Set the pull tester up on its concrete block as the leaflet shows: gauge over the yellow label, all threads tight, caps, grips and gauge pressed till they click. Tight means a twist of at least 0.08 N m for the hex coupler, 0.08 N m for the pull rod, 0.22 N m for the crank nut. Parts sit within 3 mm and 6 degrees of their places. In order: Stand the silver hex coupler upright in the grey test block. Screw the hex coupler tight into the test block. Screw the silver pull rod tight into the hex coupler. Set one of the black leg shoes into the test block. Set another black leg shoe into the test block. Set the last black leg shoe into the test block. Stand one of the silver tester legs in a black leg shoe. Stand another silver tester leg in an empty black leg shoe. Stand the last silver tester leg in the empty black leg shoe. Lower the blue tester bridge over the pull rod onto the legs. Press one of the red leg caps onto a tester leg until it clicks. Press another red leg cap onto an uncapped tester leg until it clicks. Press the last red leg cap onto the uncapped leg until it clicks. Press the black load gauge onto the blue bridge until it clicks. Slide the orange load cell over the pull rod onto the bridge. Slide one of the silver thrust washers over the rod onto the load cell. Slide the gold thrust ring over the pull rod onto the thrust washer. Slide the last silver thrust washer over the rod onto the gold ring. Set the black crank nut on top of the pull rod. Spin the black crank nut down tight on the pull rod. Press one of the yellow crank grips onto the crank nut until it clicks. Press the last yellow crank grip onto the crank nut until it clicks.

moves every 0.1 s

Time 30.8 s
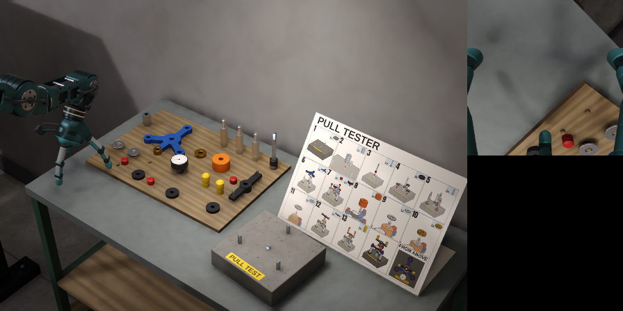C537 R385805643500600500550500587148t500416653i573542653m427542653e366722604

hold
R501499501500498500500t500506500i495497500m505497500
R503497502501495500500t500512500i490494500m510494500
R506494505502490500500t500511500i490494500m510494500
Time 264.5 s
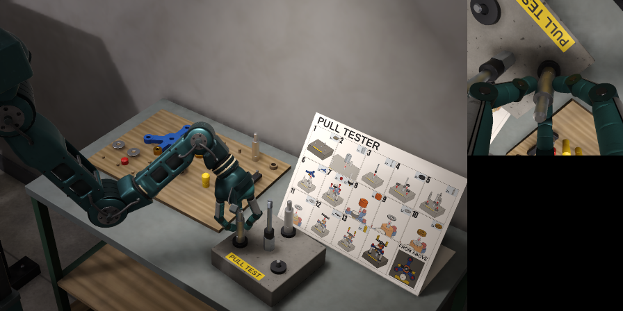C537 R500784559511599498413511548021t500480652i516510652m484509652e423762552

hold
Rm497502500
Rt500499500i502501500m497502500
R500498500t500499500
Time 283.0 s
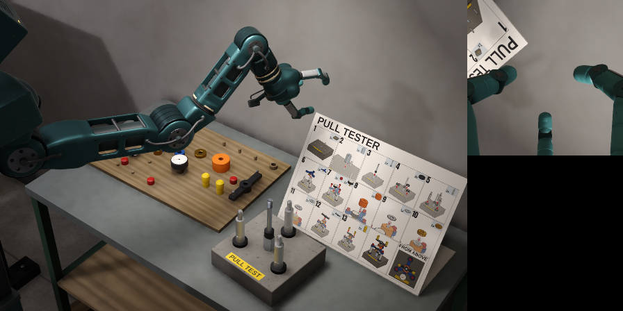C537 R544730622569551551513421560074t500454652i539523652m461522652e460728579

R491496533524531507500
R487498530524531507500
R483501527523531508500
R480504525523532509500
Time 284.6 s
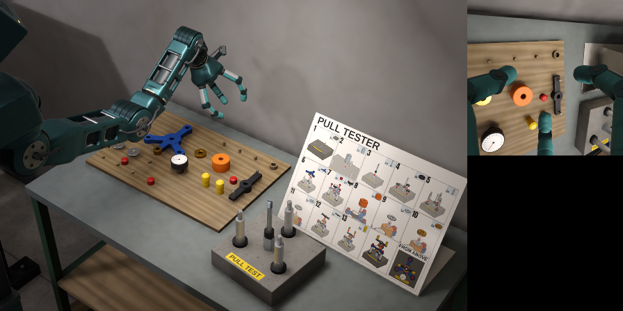C537 R490769664550586488528471408074t500454652i539523652m461522652e431743605

R452538520512518517500
R451538519511518518500
R451537518510518518500
R452534518509517518500
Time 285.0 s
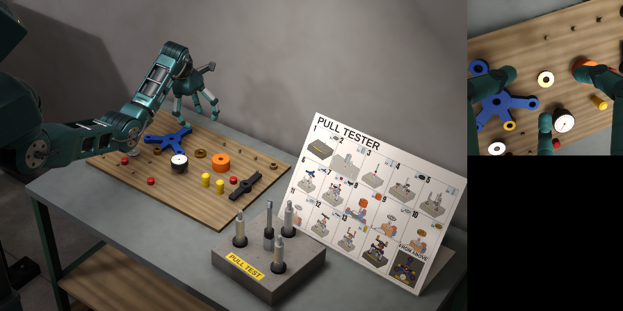C537 R468786672524597493507491401074t500454652i539523652m461522652e424751606

R455531515507515516500
R462526512506512514500
R472519509505509511500
R482511506503506507500
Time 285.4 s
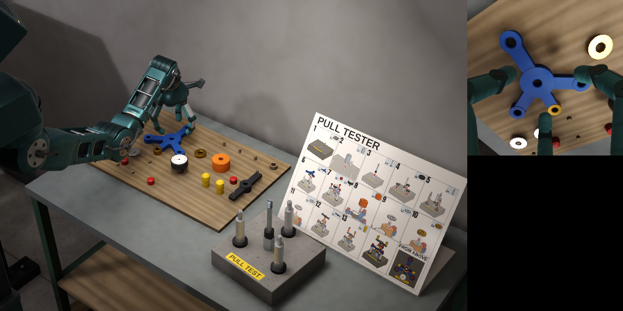C537 R453796677505600498491498400074t500454652i539523652m461522652e419757605

R490506503501503504500
hold
hold
hold
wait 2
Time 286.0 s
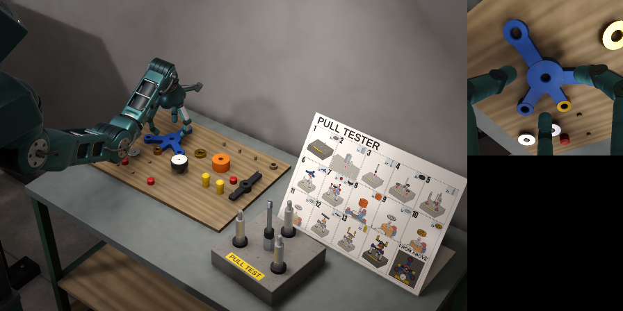C537 R449798679499600500487499401074t500454652i539523652m461522652e418758604

hold
R500499499
hold
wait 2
R500506500
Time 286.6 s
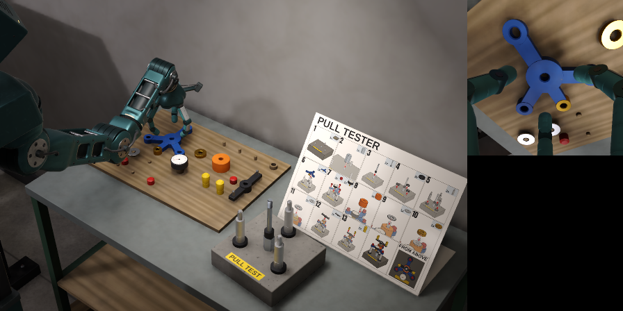C537 R449798678499600500487500401074t500454652i539523652m461522652e418758604

R499513500501500500500
R499519499
R499520499501499499500
R499520499
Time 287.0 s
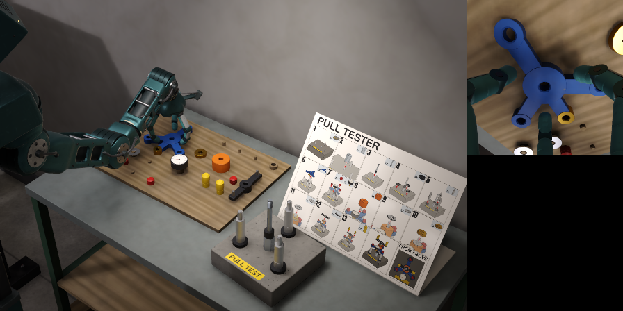C537 R448806678500600501488501401074t500454652i539523652m461522652e417761603

R500516500
R500509500
hold
Rt500503500i498499500m502499500
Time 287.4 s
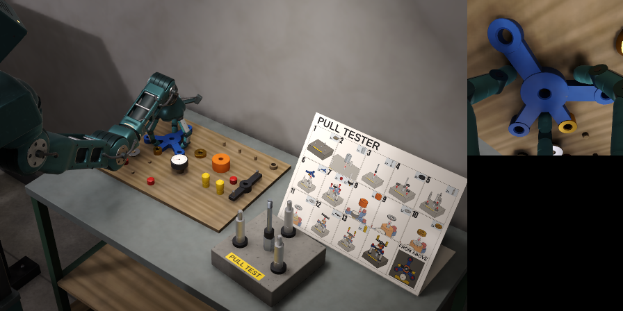C537 R448809678500600501488501401074t500455652i539523652m461522652e417762602

Rt500505500i496498500m504498500
Rt500505500m504498501
Rt500505500
Rt500505500i496498500m504498500
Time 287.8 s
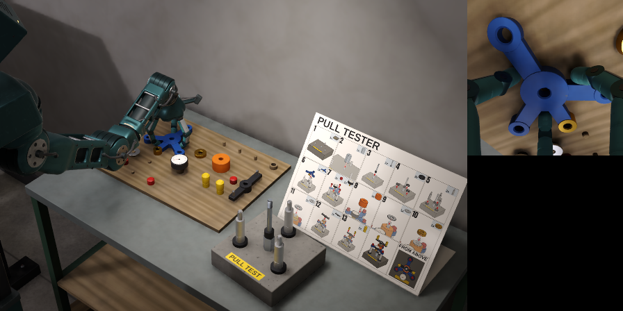C537 R448809678500600501488501401066t500461652i536521652m463521652e417762602

Rt500505500i496498500m504498500
Rt500505500m504498500
Rt500501500i501500500m504498500
Rt500499500m504498500
Rt500499500m504498500
Rm504498500
Rm504498500
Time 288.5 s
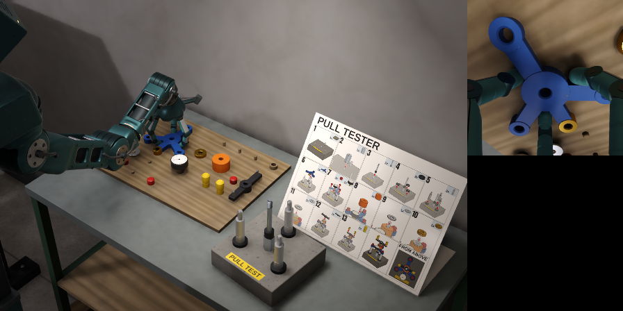C537 R448809678500600501488501401060t500463653i535520652m467519652e417762602

Rm504498500
Rm504498500
hold
Rm504498500
Rt500506498i493496499m507496498
Rt500518494i478487493m521488491
Rt500528488i466480484m533481482
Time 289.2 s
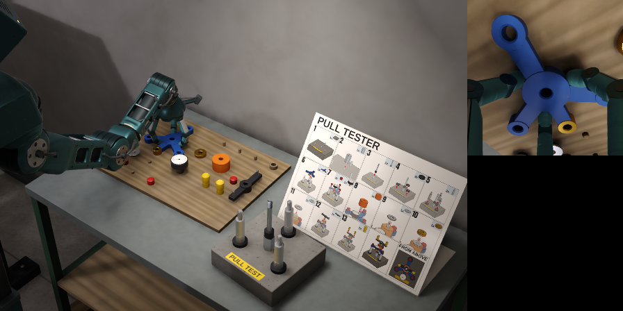C537 R448809678500600501488501401050t500467651i531518651m472516651e417762602

Rt500528487i467481482m535480479
Rt500527488i468481483m534480480
Rm533481480
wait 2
R500491500
R500481500
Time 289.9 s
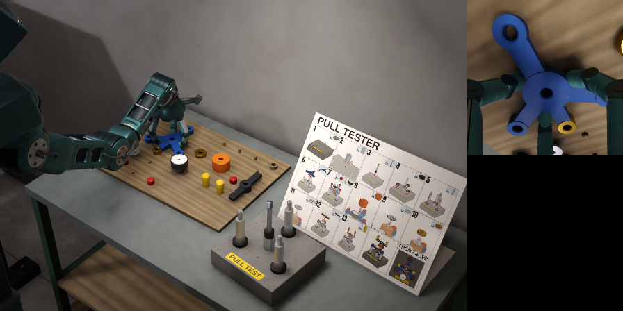C537 R448808678500600500488500401049t500468651i530518651m473516651e417762602

R501469501
R503463498
R517468488500499500500
R533478476500498500500
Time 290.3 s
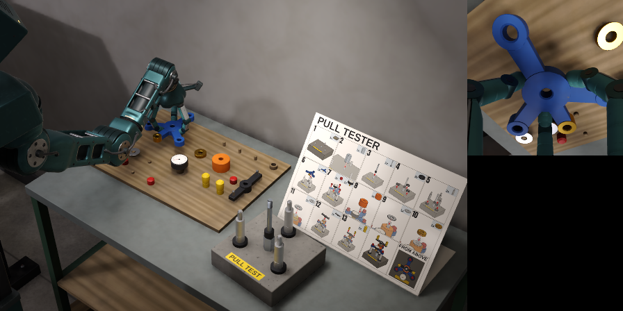C537 R449797677500600501488501401049t500468651i530518651m473516651e419759603

R544489468500497500500
R547494464500496500500
R545497461499496500500
R542496459499496500500
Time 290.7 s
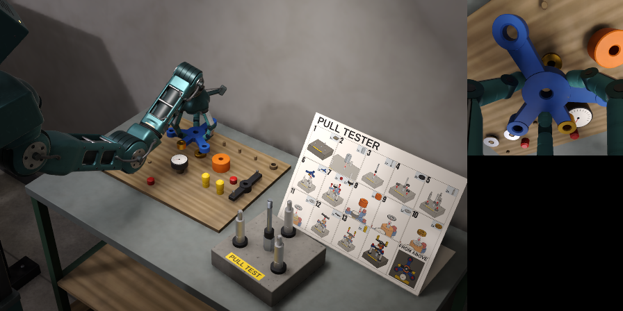C537 R470793662500600501493501400049t500468651i530518651m473516651e430759596

R540496457500496500500
R539497455500496500500
R537497454500497501500
R536496453499497500500
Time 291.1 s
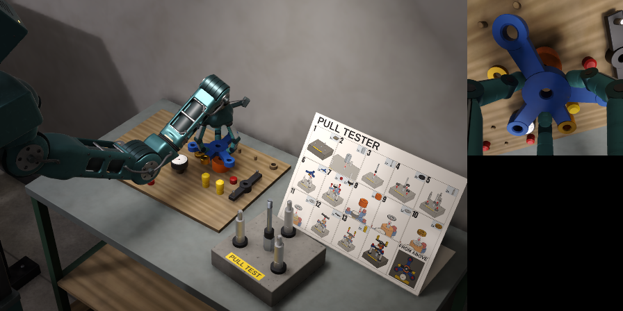C537 R486792643500600501499501400049t500468651i530518651m473516651e440760586

R533496452499496500500
R530496450500496500500
R528497448500496500500
R526497448500496500500
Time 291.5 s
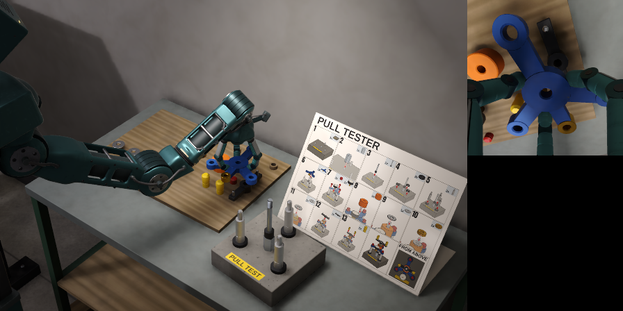C537 R499791623500600501505501400049t500468651i530518651m473516651e447760575

R523497449499496500500
R519496453499497500500
R513497464500498500500i467482483m533480481
R508497475500498500500i467482483m533480481
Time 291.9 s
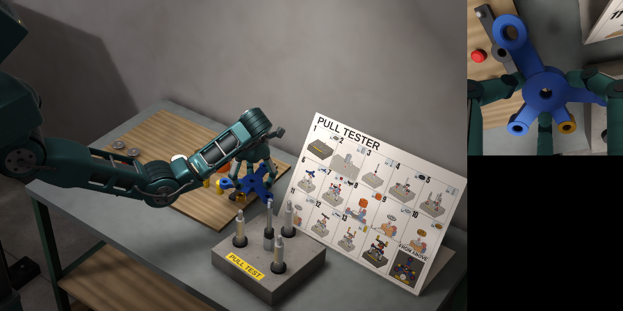C537 R508790603500600501509501400049t500468651i530518651m473516651e453759564

R503498488i467482483m533480481
Ri467482483m533480480
Ri467482483m533480480
R500499500i467482483m533480480
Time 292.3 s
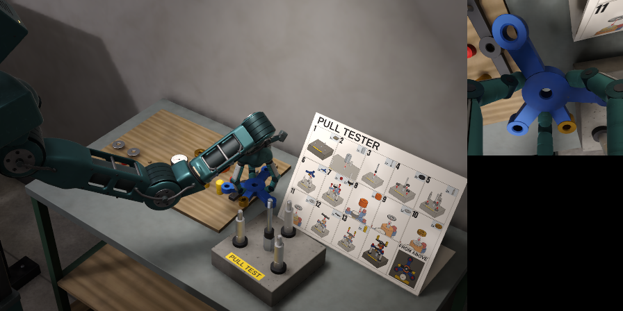C537 R509790600500600501511501401049t500468651i530518651m473516651e453759563

R500498500i467482483m532480480
R500495500i467483483m532480480e501496500
R499489500i467483483m532480480e500490501
R499482500i467483483m532479480e500482500
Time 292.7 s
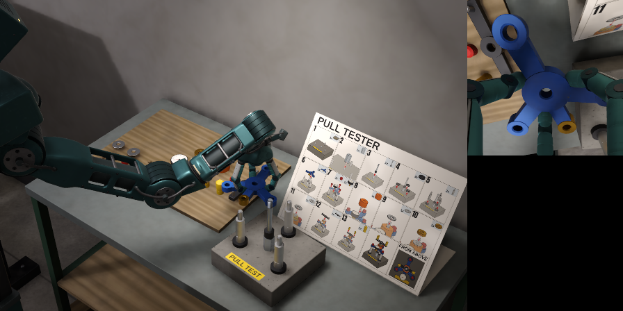C537 R509788600500600501510501401049t500468651i530518651m473516651e453757563

R499476500i467483483m532479480e500477500
R500471500i467483483m532479480e502474501
R500472500i467483483m532479480e502475501
R500474500t500526489i467483483m532479480e501476501
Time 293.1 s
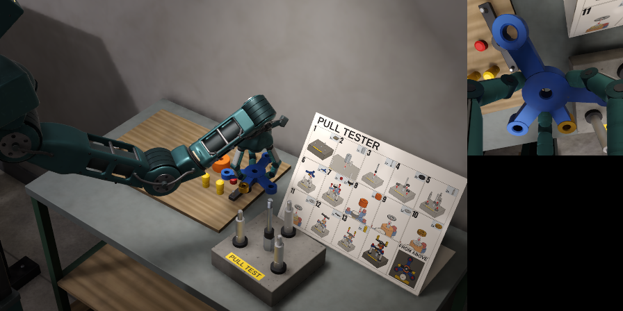C537 R509777600500600501510501401049t500468651i530518651m473516651e454747563

R499477500i467483482m532479480e500478500
R499478500i467483482m532479480e500478500
R499477500i467483483m532479480e500477500
R500476499i467483483m532479480e501476500
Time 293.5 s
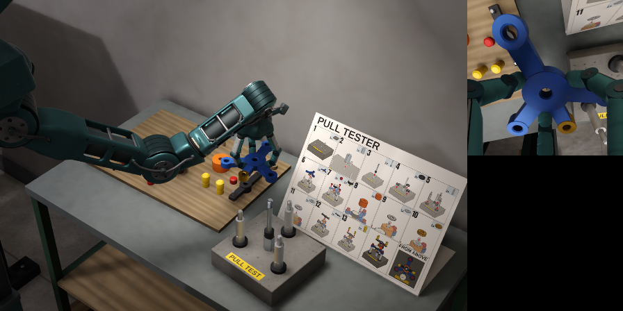C537 R509768600500600501510501401049t500468651i530518651m473516651e454738563

R500475499i467483483m532479480e501476500
R500476500i466483482m532479480e501477500
R499477500i466483482m532479480e500478501
R499481500i466483482m532479480e499479500
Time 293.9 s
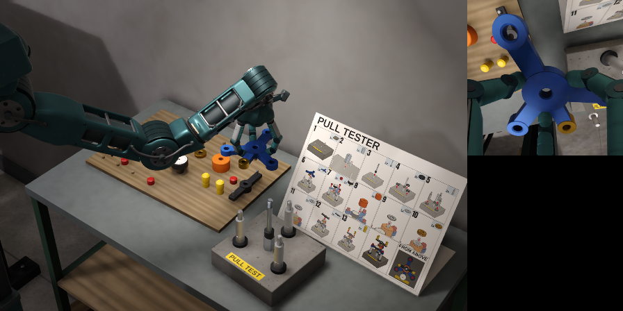C537 R509759600500600501510501401049t500468651i530517651m473516651e454728563

R499487500i466483482m532479480e499483500
Ri466483482m532479480
Ri466483482m532479480
Ri466483483m532479480
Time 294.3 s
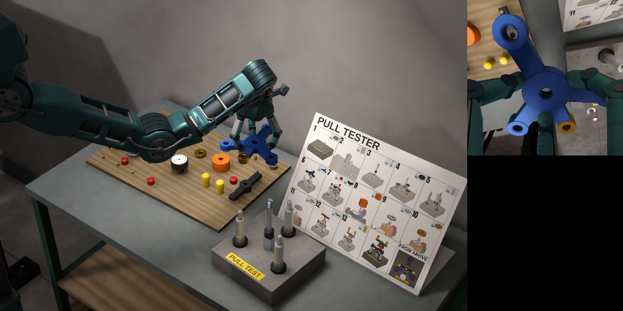C537 R509755600500600501510501401049t500468651i530517651m473516651e453724563

R500497500i467483483m532479480
Ri467483483m532479480
R500498498i467483483m532479480
R502498493500502500500i467483483m532479480
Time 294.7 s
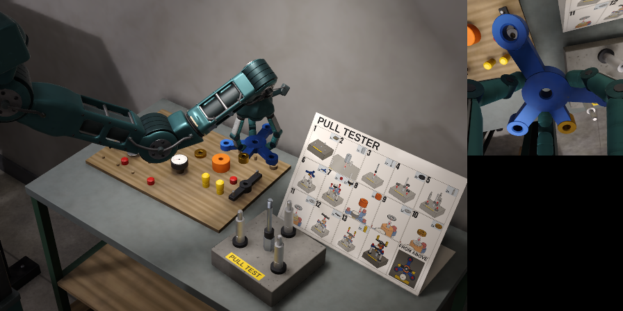C537 R509755600500600501510501401049t500468651i530518651m473516651e453724563

R505498485500504500500i467483483m532479480
R508498474500506500500i467483483m532479480
R510498464500507500500i467483483m532478480
R511498456500509500500i467483483m532478480
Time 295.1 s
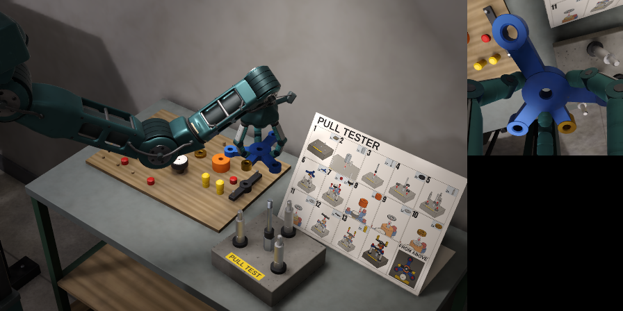C537 R512755590500600501503501400049t500468651i530518651m473516651e454725557

R510498451499511500500i467483483m532478480
R509498448499511501500i467483483m532478480
R507497449499511500500i467484483m532478480
R505497453500510500500i467484483m532478479
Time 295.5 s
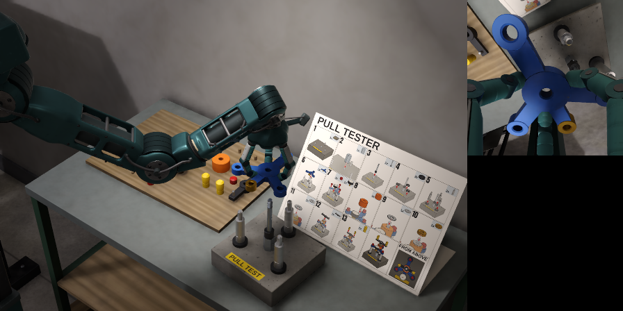C537 R516754572500600500489500401049t500468651i530518651m473516651e455727546

R502498459500509500500i467484483m532478479
R501498469499507500500i467484483m533478479
R500499479499505500500i467484483m533478479
R500499490i467484483m533478479
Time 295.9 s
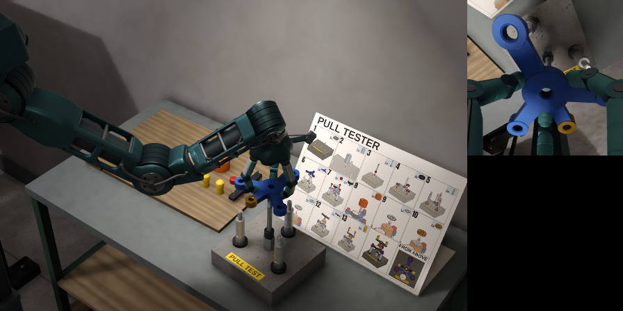C537 R517754556500600500477500403049t500468651i530518651m473515651e455728539

Ri467484483m533478479
Ri467484483m533478479
Ri467484483m533478479
R499498500i467484483m533478479
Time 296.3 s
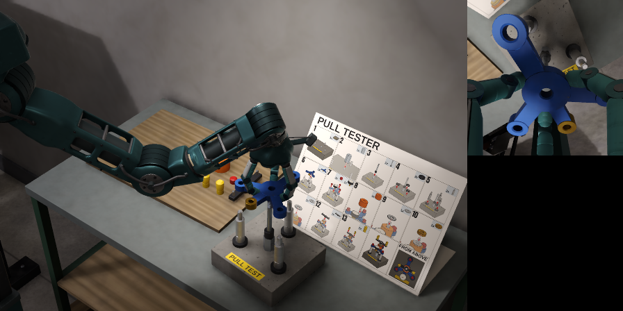C537 R517754555500600500476500403049t500468651i530518651m473515651e455728539

Ri467484483m533478479
R499501500500498500500i467484483m533478479
R498506500500495501500i467484483m533478479
R497510500500494501500i467484483m533478479
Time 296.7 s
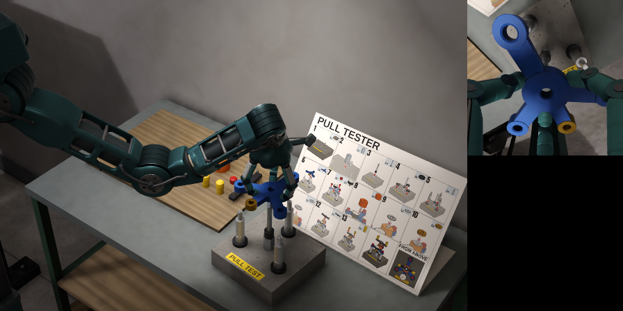C537 R517755555500600500478500402049t500468651i530518651m473515651e455728538

R498511500i467484483m533478479
R499512500i467484483m533478479
R500513500i467484483m533478479
R499517500t499526489i467484483m533478479
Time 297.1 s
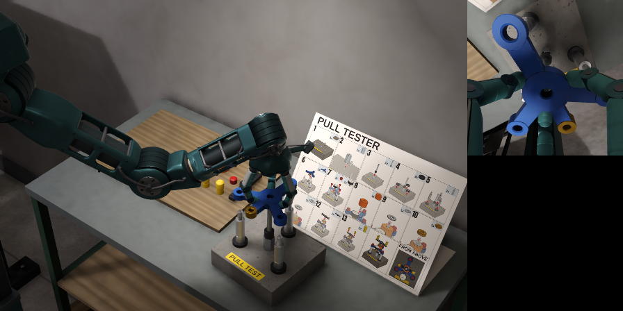C537 R517761555499600500482500402049t500468651i530518651m473515651e453730538

R499522500t499526489i467484483m533478479
R499522500t499526489i467484483m533478478
R500518500t499526489i467484483m533478478
R500513500t499526489i467484483m533477478
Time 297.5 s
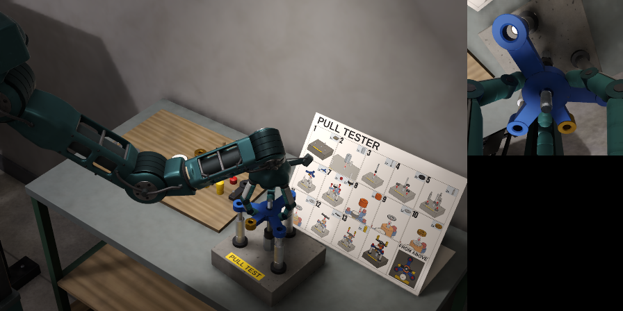C537 R516769555499600500482500402049t500468651i530518651m473515651e451733538

R500511500t499526489i467484483m533477478
R499513500t499526489i467484483m533477478
R499515500t499526489i467484483m533477478
R499513500t499526489i467484483m533477478
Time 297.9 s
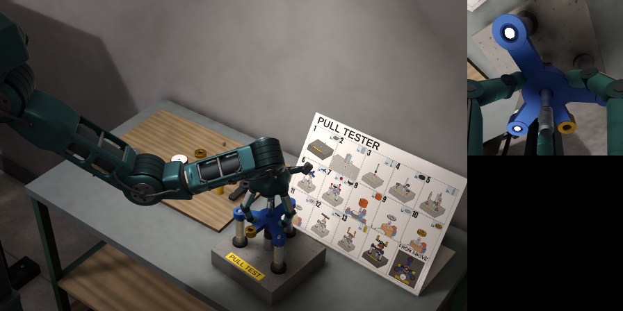C537 R516776555499600500482500402049t500468651i530518651m473515651e450734539

Rt499526489i467484483m533477478
Rt499526489i467484483m533477478
R499500500t499526489i467484483m533477478
Rt499526489i467485483m533477478
R500501500t500514496i482492494m518487492
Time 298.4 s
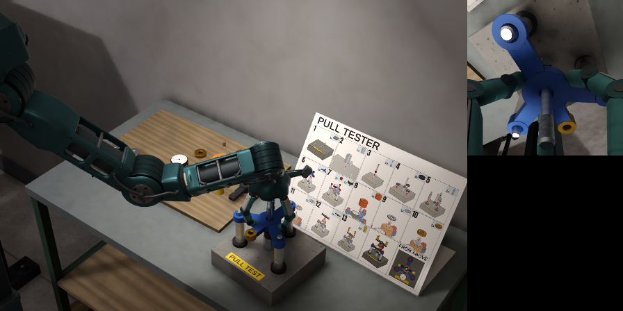C537 R516778555499600500482500402049t500468651i530518651m473515651e449735539

Rt500499500i499500500m501500500
Ri501500500m499500500
Rt500499500i501501500m499501500
Rt500499500i501501500m499501500
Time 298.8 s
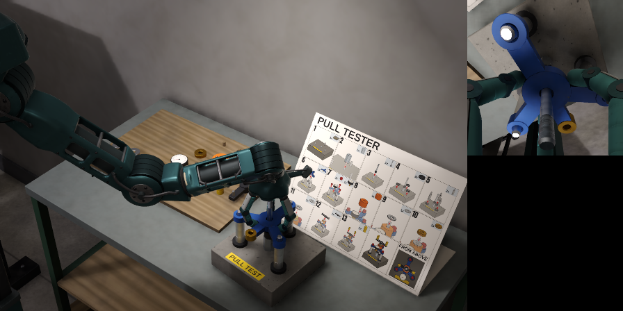C537 R516778555499600500482500402054t500466651i533519651m471517652e449734539

Rt500498500i501501500m498501500
R499500500t500493500i505503500m493504500
Rt500493501i506503501m491505501
hold
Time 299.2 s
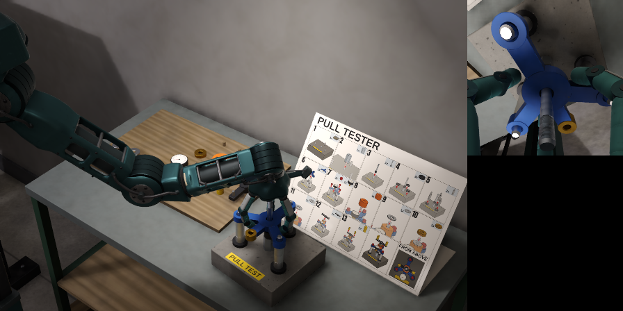C537 R516778555499600500482500402067t500459652i537522652m464521652e449735539

Ri501501501m497502501
R500497500t500505500i495497500m506496500
R500492500t500511500i490494500m510494500
R501483500t500512500i490494500m511494500
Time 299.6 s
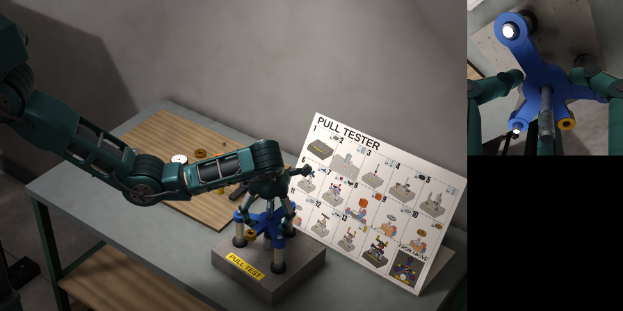C537 R516776555499600500482500402056t500465652i533519653m469518653e449734539

R500472500t500511500i497498500m510494500
R500461500t500506498i492495497m508495497
R500450500500500499500t500506498i490494497m509495497
R506454502498493493500t500501500i499499500m501499500
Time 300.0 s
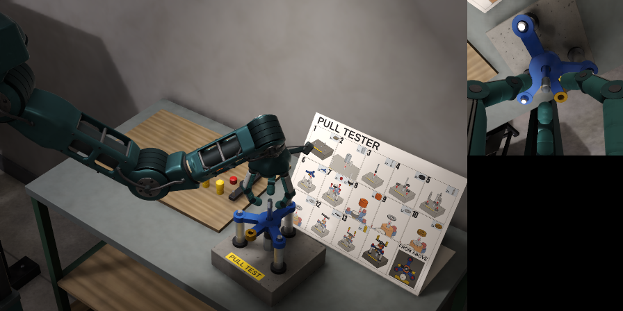C537 R517758555501600500483500401034t500475651i523514650m479512650e453730538

R515469506494483483500i499500502m499500502
R521485512490474476500i500500502
R523492516488470474500t500500501
R521494520488468475500t500507498i491495497m510494496
